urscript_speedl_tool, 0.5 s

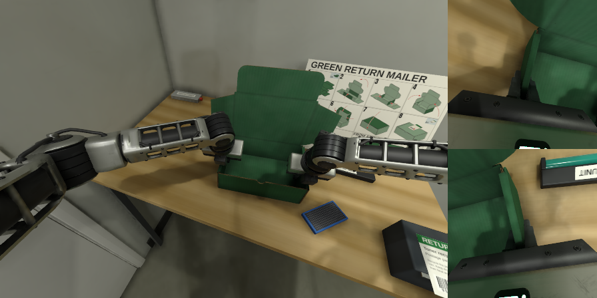R 239 476 330, 8 93 35, 97 0 -22, 9. L 5 458 386, 8 92 38, 98 0 -20, 9. Base. Head 1 47. Camera 1348, 0 73 68, 100 0 0

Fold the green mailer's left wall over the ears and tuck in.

speedl(in_tool([0.000, 0.000, 0.000, 0.00, 0.00, 0.00]), a=5) # right
rq_move(254) # right
speedl(in_tool([-0.015, 0.001, 0.038, 0.00, 0.00, 0.00]), a=5) # left
rq_move(255) # left
set_base([0.000, 0.000, 0.000])
set_head([0.00, 0.00])
